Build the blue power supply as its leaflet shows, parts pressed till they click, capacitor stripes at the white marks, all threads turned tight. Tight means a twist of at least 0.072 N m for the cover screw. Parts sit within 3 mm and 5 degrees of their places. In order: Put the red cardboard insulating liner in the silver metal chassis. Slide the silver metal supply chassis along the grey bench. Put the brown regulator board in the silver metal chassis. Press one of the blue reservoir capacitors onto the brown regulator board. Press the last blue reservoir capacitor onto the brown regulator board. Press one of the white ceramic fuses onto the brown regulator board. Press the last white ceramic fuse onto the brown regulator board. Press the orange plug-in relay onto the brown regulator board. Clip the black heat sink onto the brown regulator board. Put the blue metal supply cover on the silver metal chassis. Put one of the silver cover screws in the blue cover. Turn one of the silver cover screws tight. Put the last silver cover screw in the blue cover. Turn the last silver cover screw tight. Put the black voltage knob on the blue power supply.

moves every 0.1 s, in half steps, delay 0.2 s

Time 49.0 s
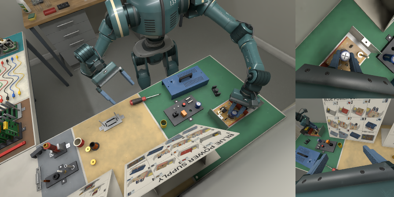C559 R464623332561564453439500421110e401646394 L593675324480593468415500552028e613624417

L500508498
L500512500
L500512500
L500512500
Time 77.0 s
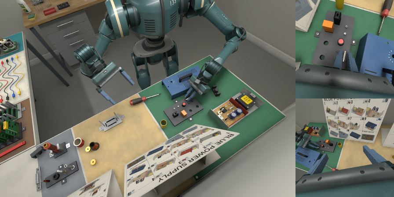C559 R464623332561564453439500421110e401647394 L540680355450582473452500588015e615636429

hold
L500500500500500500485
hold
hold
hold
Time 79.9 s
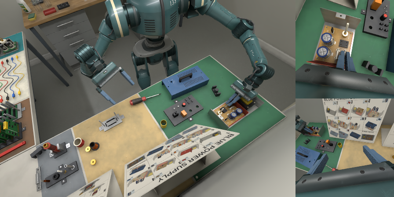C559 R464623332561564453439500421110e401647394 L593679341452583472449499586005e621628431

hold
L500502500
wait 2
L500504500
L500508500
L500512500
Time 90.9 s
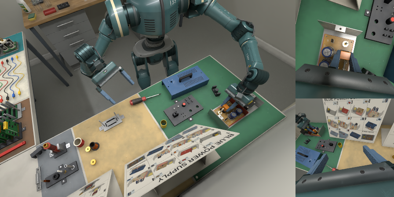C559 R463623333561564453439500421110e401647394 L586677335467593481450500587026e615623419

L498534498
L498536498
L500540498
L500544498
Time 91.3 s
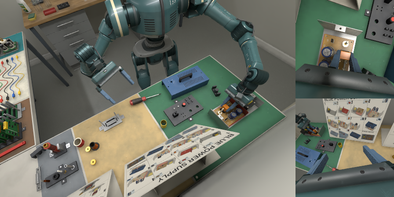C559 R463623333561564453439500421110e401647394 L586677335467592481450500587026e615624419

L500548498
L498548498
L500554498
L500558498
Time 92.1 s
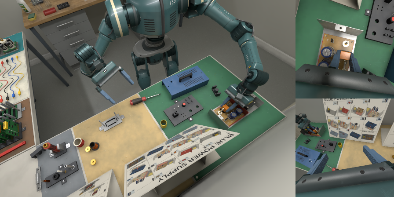C559 R463624333561564453439500421110e401647394 L586678335466592482450499587026e615624419

hold
hold
L500502498500500500500
hold
hold
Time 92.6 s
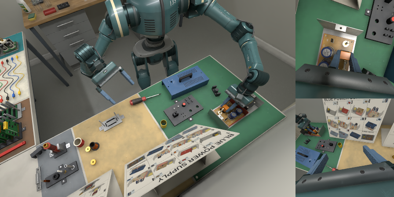C559 R463623333561564453439500421110e401647394 L586678335466592482450498587026e615624418

hold
L500500500
hold
hold
hold
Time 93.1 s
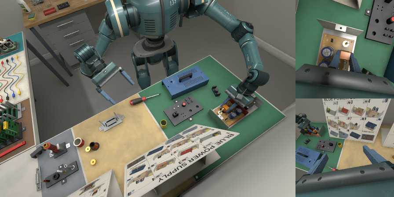C559 R464623332561564453439500421110e401647394 L586678335466593482450498587026e615624419

L500500500500500500510
L500500500500500500507
hold
hold
L500498500
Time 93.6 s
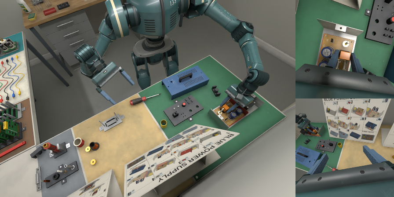C559 R464623332561564453439500421110e401647394 L586678335466592482450498587033e615624419

L502480498498500500500
L500458498496500500500
L492434498
L478426498
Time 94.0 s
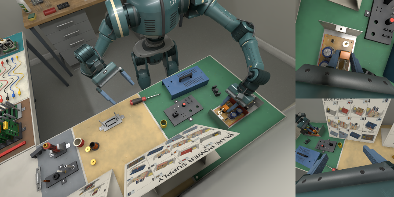C559 R464623332561564453439500421110e401647394 L586676335466592482450499587033e615623419

L446450496
L410484494
L388508492
L382514490
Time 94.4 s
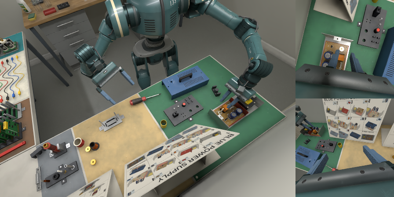C559 R464623333561564453439500421110e401647394 L578663334466592481450500587033e616619418

L382516490
L380514490
L380514492
L380514492
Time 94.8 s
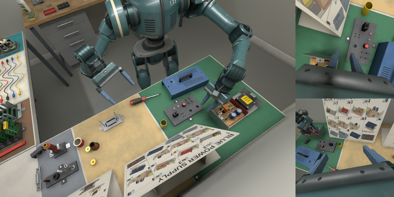C559 R464623332561564453439500421110e401647394 L557666332466592481450500587033e608621410

L384514490
L388516490
L414528492498502500500
L448540496
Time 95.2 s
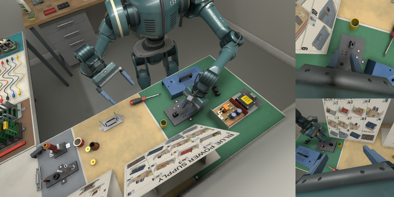C559 R464623332561564453439500421110e401647394 L529669330466592481450500587033e595623401

L478532498
hold
L500502500
hold
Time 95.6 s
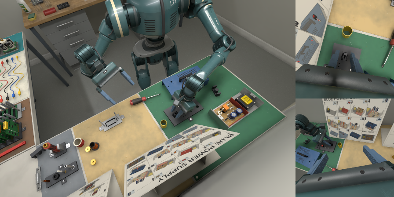C559 R464623332561564453439500421110e401647394 L519675329466592480451501587033e586626397

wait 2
L504504504502506502497
L508510510502510502500
L508516508
L502520504500504500500
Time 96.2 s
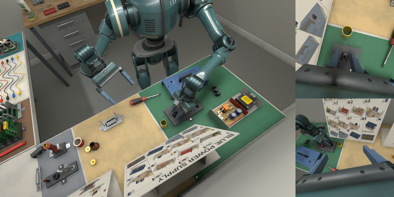C559 R463623332561564453439500421110e401647394 L519675329466592481452500588031e586626398

L500524500
L500522500
L500514500
hold
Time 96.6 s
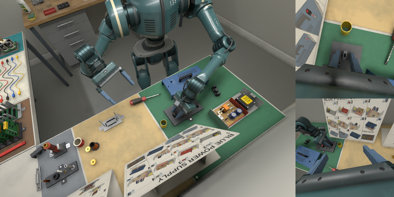C559 R464623332561564453439500421110e401647394 L520679331464592483455499590030e587628399

hold
hold
L500498500500500500469
hold
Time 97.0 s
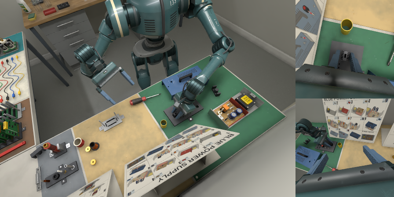C559 R464623332561564453439500421110e401647394 L520681331464592483456499590030e586629399

hold
hold
hold
hold
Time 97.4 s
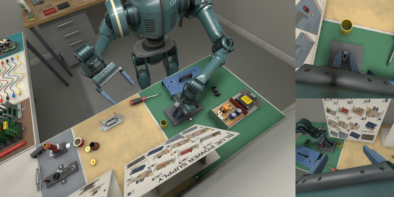C559 R464623332561564453439500421110e401647394 L520681331464592483456499590018e586628399

L512486498
L536462494500498500500
L566450490
L594458486500498500500
L612468482500498500500
L616472482500496500500
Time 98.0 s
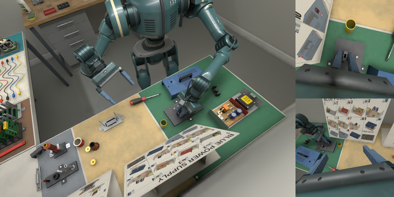C559 R463623332561564453439500421110e401647394 L527675329465592482455500589018e591625400

L618472482
L616472482500496498500
L616474482
L616472480500496498500
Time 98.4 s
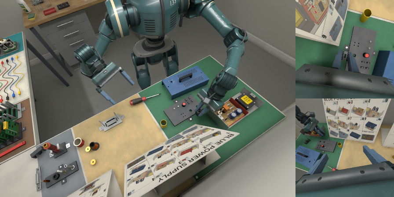C559 R464623332561564453439500421110e401647394 L551668326465592482453500588018e601621404

L608482484
L596496484500498500500
L568526490500498500500
L534554492
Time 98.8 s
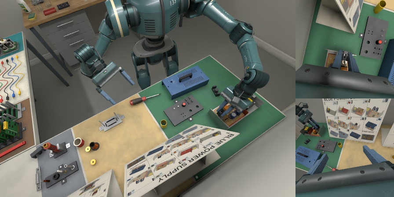C559 R464623332561564453439500421110e401647394 L572663322466592481451500587018e606616406

L506558498
L498534500
hold
hold
